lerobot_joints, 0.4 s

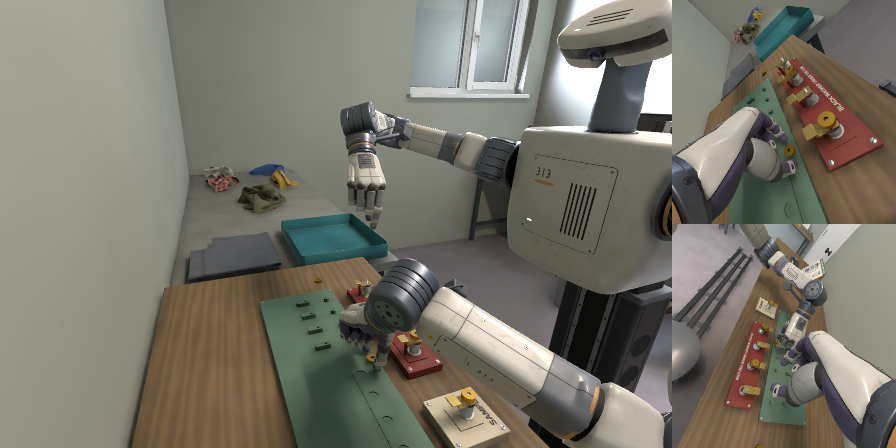R joints 111 68 -96 119 119 -64 -27, 430 -192 211, 1 0 -100, 24 97 0, 18, tips 15 24 125, 15 70 126, 7 44 74, -10 40 66, -22 39 59. L joints 54 24 -54 94 79 -76 -35, 510 -5 27, 0 -3 -100, 1 100 -3, 18, tips 15 -24 125, 15 -70 125, 6 -44 75, -10 -40 66, -22 -39 60. Torso joints 658. Base. Camera 740 439 457, -32 -88 -35, -94 34 0
{"right_j1.pos": 110.6, "right_j2.pos": 68.1, "right_j3.pos": -95.7, "right_j4.pos": 119.2, "right_j5.pos": 119.1, "right_j6.pos": -64.2, "right_j7.pos": -27.2, "right_grip.pos": 19, "right_thumb_x.pos": 14.9, "right_thumb_y.pos": 24.1, "right_thumb_z.pos": 124.6, "right_index_x.pos": 15.0, "right_index_y.pos": 70.3, "right_index_z.pos": 126.0, "right_middle_x.pos": 6.7, "right_middle_y.pos": 43.8, "right_middle_z.pos": 74.0, "right_ring_x.pos": -10.1, "right_ring_y.pos": 40.4, "right_ring_z.pos": 66.1, "right_little_x.pos": -21.6, "right_little_y.pos": 38.7, "right_little_z.pos": 59.4, "left_j1.pos": 53.5, "left_j2.pos": 23.6, "left_j3.pos": -54.4, "left_j4.pos": 94.2, "left_j5.pos": 78.8, "left_j6.pos": -76.1, "left_j7.pos": -35.0, "left_grip.pos": 19, "left_thumb_x.pos": 14.9, "left_thumb_y.pos": -23.7, "left_thumb_z.pos": 124.6, "left_index_x.pos": 15.3, "left_index_y.pos": -69.8, "left_index_z.pos": 125.5, "left_middle_x.pos": 6.3, "left_middle_y.pos": -43.5, "left_middle_z.pos": 74.5, "left_ring_x.pos": -9.7, "left_ring_y.pos": -40.4, "left_ring_z.pos": 66.2, "left_little_x.pos": -21.6, "left_little_y.pos": -39.2, "left_little_z.pos": 59.8, "t1.pos": 657.8, "forward.pos": 0.0, "left.pos": 0.0, "turn_left.pos": 0.0}

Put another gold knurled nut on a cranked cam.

{"right_j1.pos": 110.6, "right_j2.pos": 68.1, "right_j3.pos": -95.7, "right_j4.pos": 119.2, "right_j5.pos": 119.1, "right_j6.pos": -64.2, "right_j7.pos": -27.2, "right_grip.pos": 19, "right_thumb_x.pos": 14.8, "right_thumb_y.pos": 24.2, "right_thumb_z.pos": 124.6, "right_index_x.pos": 14.9, "right_index_y.pos": 70.2, "right_index_z.pos": 125.9, "right_middle_x.pos": 6.6, "right_middle_y.pos": 43.9, "right_middle_z.pos": 73.7, "right_ring_x.pos": -10.1, "right_ring_y.pos": 40.4, "right_ring_z.pos": 65.4, "right_little_x.pos": -21.3, "right_little_y.pos": 38.8, "right_little_z.pos": 59.5, "left_j1.pos": 52.9, "left_j2.pos": 24.0, "left_j3.pos": -54.2, "left_j4.pos": 94.4, "left_j5.pos": 78.9, "left_j6.pos": -75.6, "left_j7.pos": -35.4, "left_grip.pos": 10, "left_thumb_x.pos": 14.9, "left_thumb_y.pos": -29.7, "left_thumb_z.pos": 124.6, "left_index_x.pos": 15.3, "left_index_y.pos": -64.8, "left_index_z.pos": 125.5, "left_middle_x.pos": 6.3, "left_middle_y.pos": -43.5, "left_middle_z.pos": 74.2, "left_ring_x.pos": -9.7, "left_ring_y.pos": -40.4, "left_ring_z.pos": 66.3, "left_little_x.pos": -21.3, "left_little_y.pos": -39.2, "left_little_z.pos": 59.4, "t1.pos": 657.8, "forward.pos": 0.0, "left.pos": 0.0, "turn_left.pos": 0.0}
